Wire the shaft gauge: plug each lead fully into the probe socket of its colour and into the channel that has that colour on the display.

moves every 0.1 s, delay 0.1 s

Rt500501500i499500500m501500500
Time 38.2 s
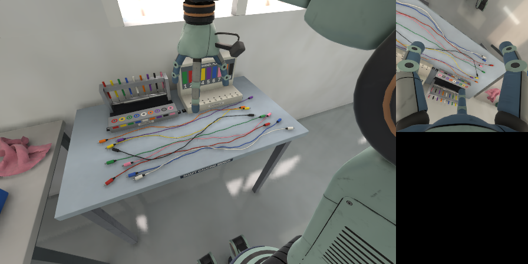C547 R502559342501600500409500459142t500418647i571541647m429541647e541511266

R502505501t500512500i490494500m510494500
R505514503501500499500
R509524506501500497500t500510499i491495499m509495499
R513532509501501496500t500507499i491495499m509495499
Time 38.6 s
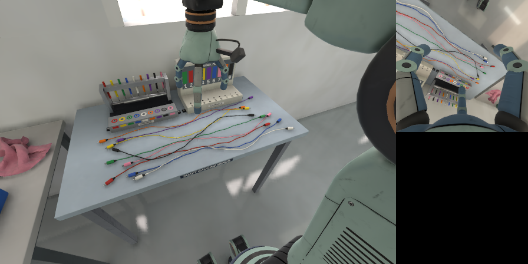C547 R504565344503600501409503459123t500430647i560535647m440535647e541511266

R515538511502501496500t500506500i490495500m510495500
R517542511503501496500t500505500i490494500m510494500
R518543511503501496500t500506500i489494500m511494500
R518545512502501496500t500507500i490494500m510494500
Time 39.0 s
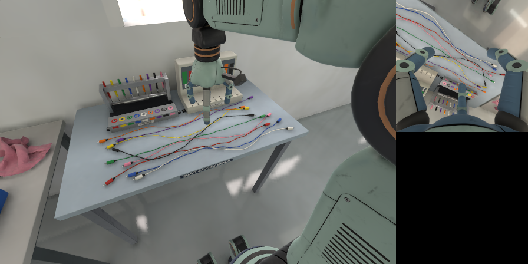C547 R511583348508600503409509460101t500438646i549528647m451528647e540511267

R517545512502500495500t500508500i490494500m510494500
R517545512502500495500t500508500i490494500m510494500
R518545512503501495500t500509500i490494500m510494500
R518543512503501496500t500509500i490494500m510494500
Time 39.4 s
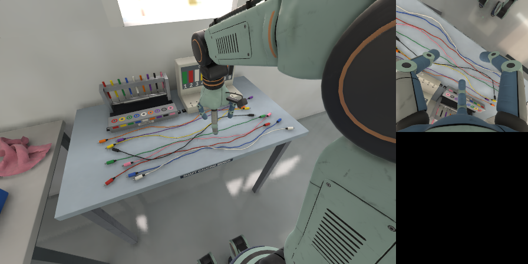C547 R519603354515599506409517461075t500448646i537521647m463521647e538513273

R517543511502501496500t500511500i490494500m510494500
R517544511502501495500t500512500i490494500m511494500
R516541511503500496500t500512500i489494500m511494500
R514537510502500496500t500512500i489494500m511494500
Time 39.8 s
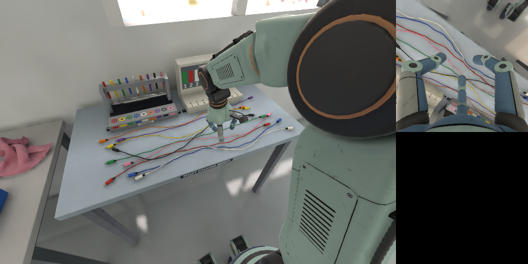C547 R527622359521597509410523462048t500462647i525514647m475514647e536516282

R511527507502500497500t500512500i491495500m506496500
R507517504t500512500i495497500m505497500
R504509502501500499500t500512500i497498500m504498500
Rt500502499i496497498m505497498
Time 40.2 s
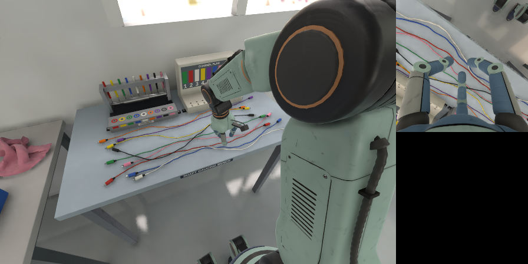C547 R530630361524596510411526463026t500477647i517510647m483510647e535518287

Rt500504498i492495496m509495496
Rt500502499i498499499m502499499
Rt500506499i496498499m504498499
Rt500507498i494497497m506497497
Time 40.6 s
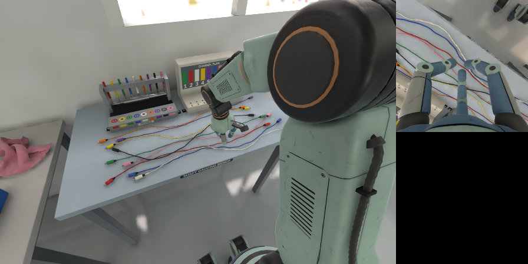C547 R530630361525596510411527463015t500481645i512507645m488507645e535518287

Rt500507498i493496496m507496496
Rt500497502i503502502m496502502
Rt500496503i508505504m492504504
B501499500
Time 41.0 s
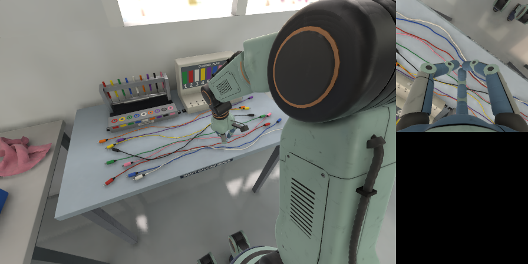C547 R530630361525596510411527463013t500482646i511507645m489507645e535518287

B502495500
Ri502501501m498501501 B505491500
B507486500
B510482500
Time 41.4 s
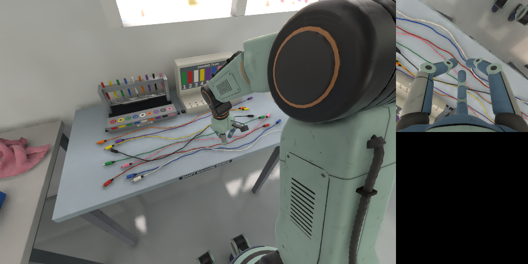C547 R530630361525596510411527463020t500481647i515509647m485509647e535518287

B512477500
B514474500
B515470500
B516468500
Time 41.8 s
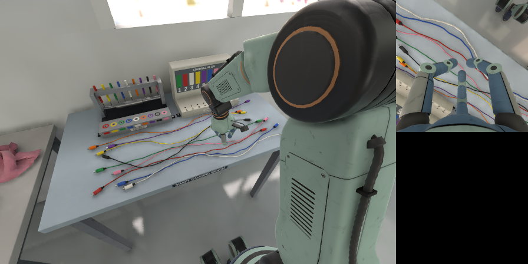C547 R530630361525596510411527463020t500481647i516509647m485509647e535518287

B518466499
B519464499
B519463500
B519463500
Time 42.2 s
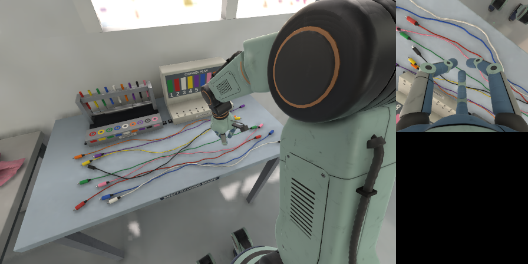C547 R530630361525596510411527463020t500481647i516509647m485509647e535518287

B519463500
B520464500
B519465500
B517467500
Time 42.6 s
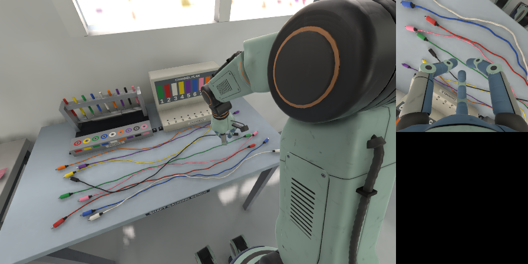C547 R530630361525596510411527463020t500481647i516509647m485509647e535518287

B516468500
B515471500
B513475499
B511479499
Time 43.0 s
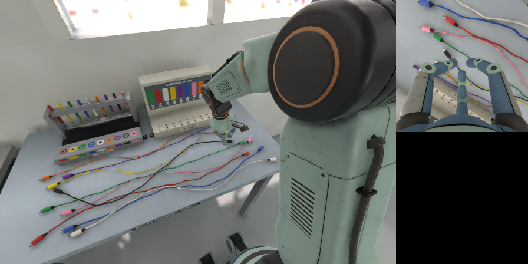C547 R530630361525596510411527463020t500481647i516509647m485509647e535518287

B509483500
B507487500
B505492500
B502496500
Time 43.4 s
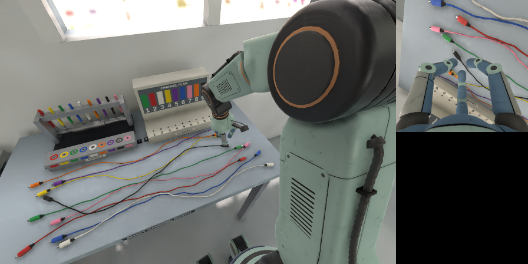C547 R530630361524596510411527463020t500481647i516509647m485509647e534518287

hold
hold
hold
hold
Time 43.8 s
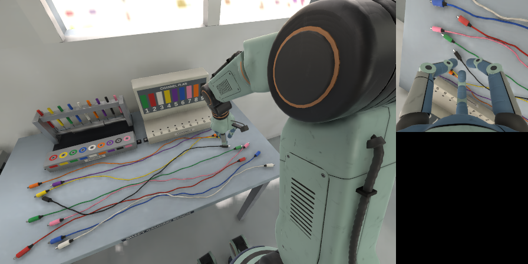C547 R530630361525596510411527463020t500481647i516509647m485509647e535518287

R506506502
R512512504
R518519507500501500500
R523523509
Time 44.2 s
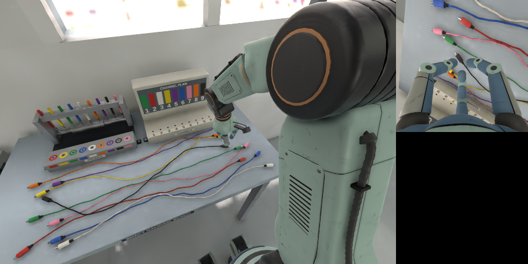C547 R535635363525596510411527463020t500481647i516509647m485509647e535520291

R524524509
R521521507
R515515505500501500500
R509509503
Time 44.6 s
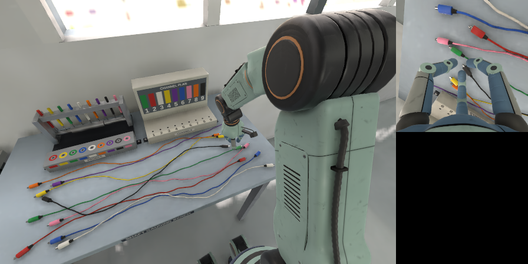C547 R544644366524597510410526464020t500481647i516509647m485509647e537524297

R504505502
hold
hold
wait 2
R504506501
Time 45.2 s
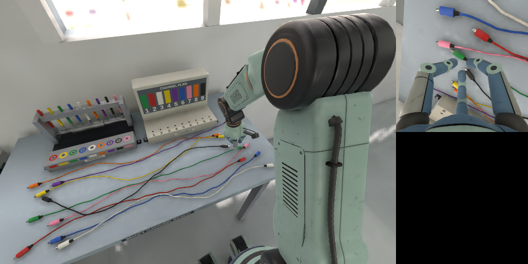C547 R545645366525596510410526464020t500481647i516509647m485509647e537524298

R508513503500500502500
R508517504499500503500
R506517503499500503500
R504514502499500502500
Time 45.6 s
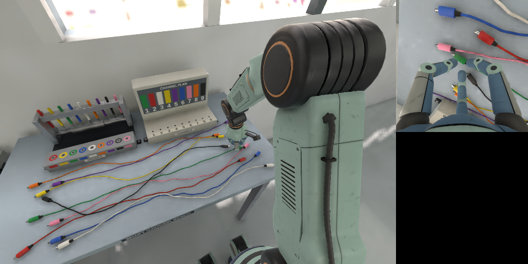C547 R548651367522597509410523464020t500481647i516509647m485509647e538527303

R502511500
R500506500
R500504499
hold
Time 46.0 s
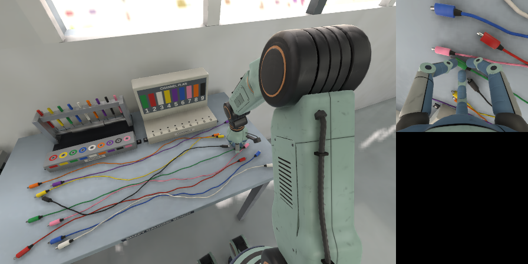C547 R548654368521597508409522464020t500482646i516509647m485509647e538528305

hold
R502505501t500500501
R505505502500500500500
R505506501501500497500
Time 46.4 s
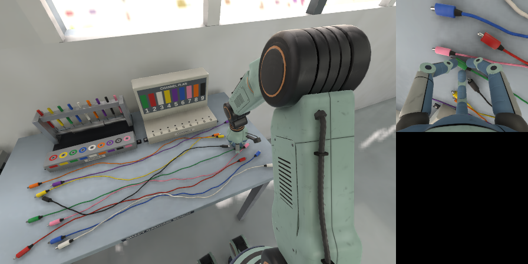C547 R549654368521597509409523464018t500484645i516509647m485509647e539528305

R504507501502500494500t500498501i499499499m501499499
R502507500503500489500t500500501i495497497m506497497
R501507499505500485500t500503499i491494496m509495496
R498507499507500483500t500502499i493496497m507496497
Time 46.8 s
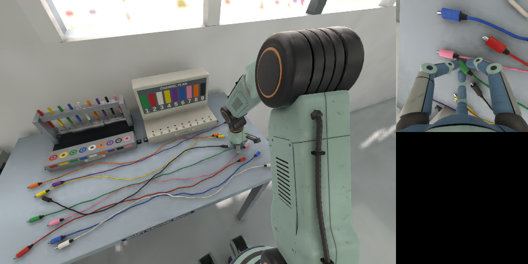C547 R551655369533593513413536465014t500486645i514508645m486508646e535530306

R498507498507500483500t500501500m506497498
R498506499507500482500
R499505499507500483500
R500504500504500489500t500504499i493498498m507498497
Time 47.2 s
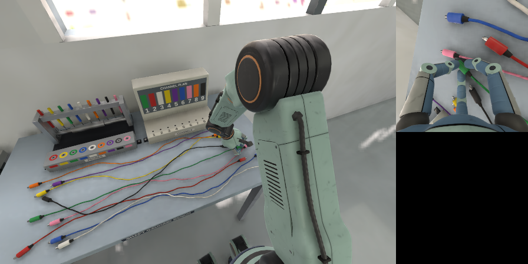C547 R550655368556580522426560470013t500485645i513506645m487505645e528534308

Rt500505498i492498497m508498497
Rt500506497i491497496m509497496
Rt500506497i491497496m510497496
hold
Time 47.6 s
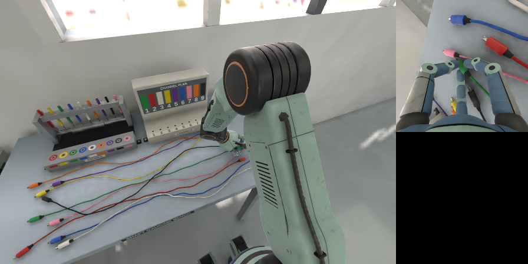C547 R550656368561576524430565471012t500486645i513505645m487505645e526535309

Rt500505498i492498496m509498496
R501500500t500499500i498502499m502502499
R501498500t500491501i506506501m494506501
R501497500t500489502i509508502m491508502
R500495500500500501500t500490502i510507502m490508502
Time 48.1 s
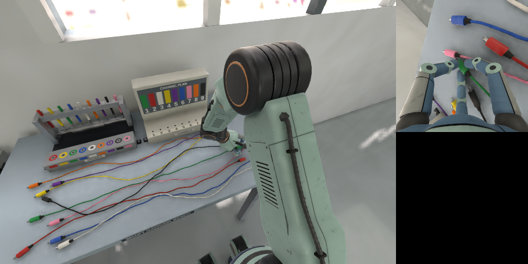C547 R550655368561576524430565471020t500481646i515508645m485508645e527534308

R500492500499500504500t500495500i509506501m491507501
R500489500497500508500t500499500i504503501m496503501
R499486500495500512500t500501500i499500500m501500500
R497486499494500514500t500504500i496498500m504497500
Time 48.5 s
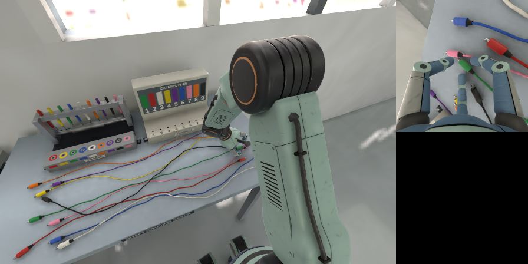C547 R550651368554581522424558470039t500474647i524514647m476514647e531529304

R494487497494500515500t500504500i495497500m505497500
R492489497494500515500t500505500i496497500m505497500
R493491497494500514500t500504500i496497500m504497500
R494493498496500512500t500503499i496498498m504497498
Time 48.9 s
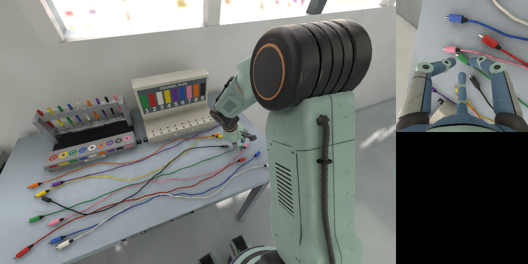C547 R547647367535593514414538466027t500479647i519511647m481511647e536525299

R495496498497500508500t500502500i497499500m503498500
R497498499498500504500t500503499i496498499m504498499
Rt500505498i494497497m506497497
Rt500500501i500500501m500501500
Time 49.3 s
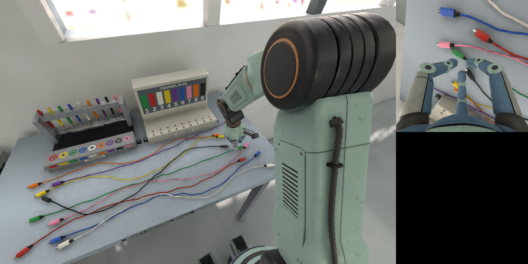C547 R545645366525596510411527464018t500483646i515509646m485508646e537524298

Rt500498501m498501501
Ri503501502
hold
hold
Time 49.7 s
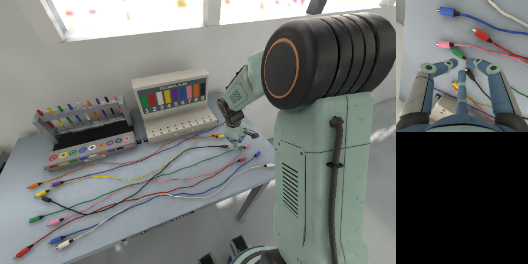C547 R545645366525596510411527464020t500482647i516509647m485509646e537524298

R508508502499499502500
R515516505499499503500
R514519505499499503500
R508518504499499503500
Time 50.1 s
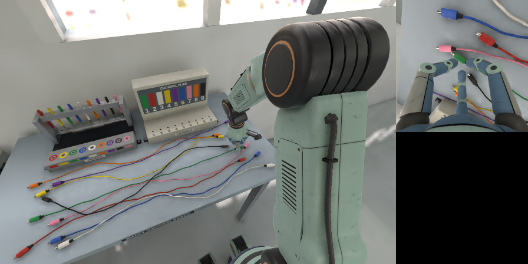C547 R549651367522597509410524463020t500482647i516509647m485509646e539526302

R503514502499500502500
R502511501
R503506501
R505506501
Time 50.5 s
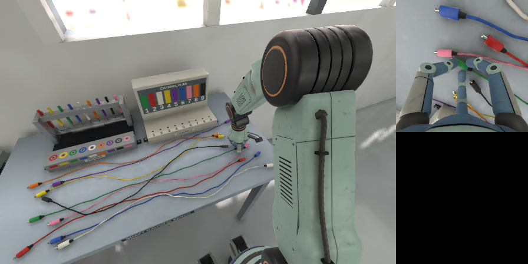C547 R550654369520598509410522463019t500483645i516509647m485509646e539528305

R506506501501500497500
R505506500502500494500i499500500
R502506499504500489500t500501500i495498498m504498498
R500506499506500485500t500503499i492496496m507496497
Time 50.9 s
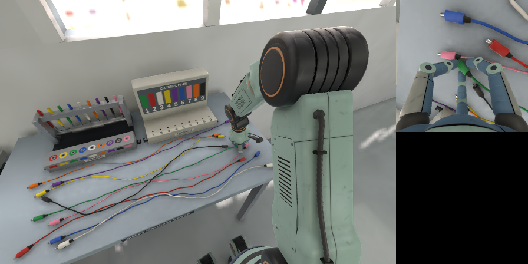C547 R552655369529595512412532463017t500484645i515508646m485508646e538529306

R498506499507500483500
R497506499507501482500i495497498
R497505499507501482500i494497498m505498498
R498505499507500483500t500504498i494497497m506498497
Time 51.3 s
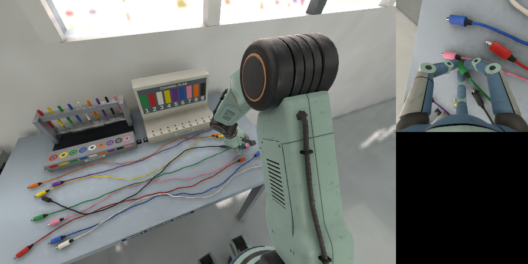C547 R552656369552583521424556469013t500484645i512505645m488505645e530532308

R499504500505499489500t500506498i492497497m507498497
Ri492498497m508498497
hold
hold
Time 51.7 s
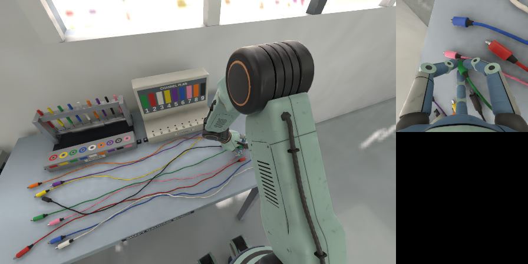C547 R552656369560576525430565470012t500484646i512504644m488504644e527534309

R499492501499501502500
R496480501498501504500
R487470502497501507500t500506497i491496496m509497496
R477467502496501510500
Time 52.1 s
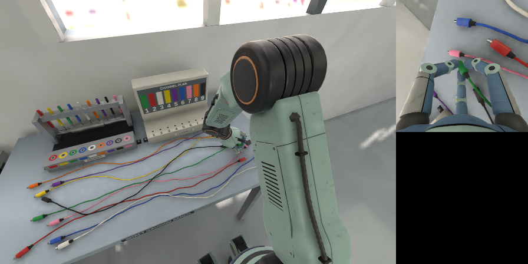C547 R549649369556580522426560470012t500485645i512506645m488506645e529530304

R464470504495502512500
R454478505494502513500
R449484505494502513500
R448487504494502513500
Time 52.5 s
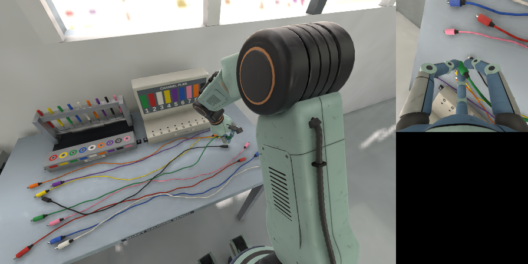C547 R530638371540591514415542468012t500485645i512506645m488506645e529526299

R448489504494501513500
R448490504495501513500
R448491504495502513500
R447491505494502513500
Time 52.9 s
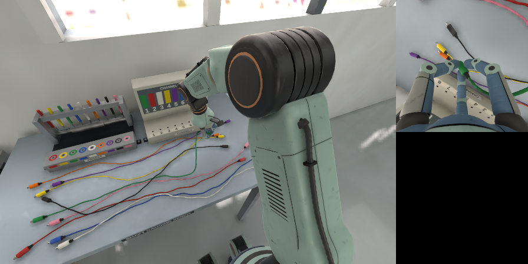C547 R507634372522597506408523467012t500485645i512506645m488506645e524529300

R448491505494501513500
R448490504495501514500
R448490504495502513500
R448491505495502513500
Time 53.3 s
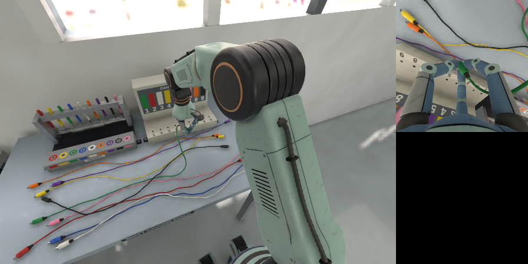C547 R483629374503600498405502468012t500485645i512506645m488506645e519534305

R447492506495502514500
R449493507495502514500
R448496510495502514500
R451500515496501513500
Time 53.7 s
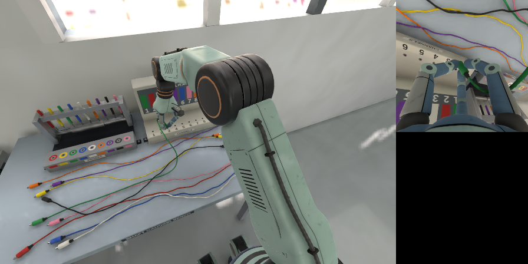C547 R460626377483598491406481471012t500485645i512506645m488506645e513542311

R459506520496501512500
R470511522497501510500t500506498
R481511518498501508500
R490507512499501505500m509496496
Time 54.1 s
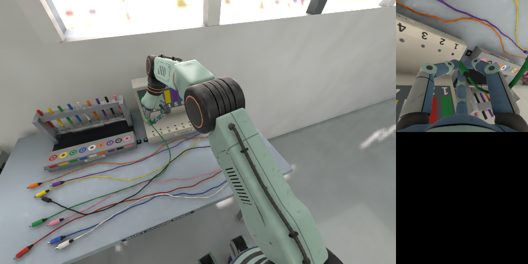C547 R445629385469594486410466473012t500485645i512506645m488506645e508557319

R496503506
Rt500506497
R500501501
hold
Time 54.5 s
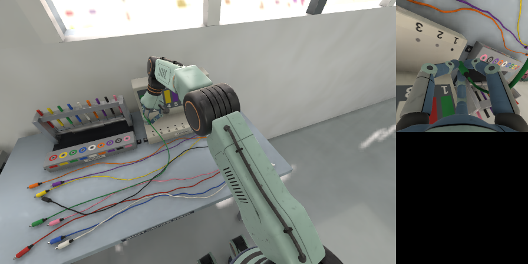C547 R444629387467593486410465474012t500485645i512506645m488506645e508560321

hold
hold
R501504501499500502500t500511495i485492492m515492492
R502508502498501504500t500514493i481490488m519490488
R503512503498501506500i480490488
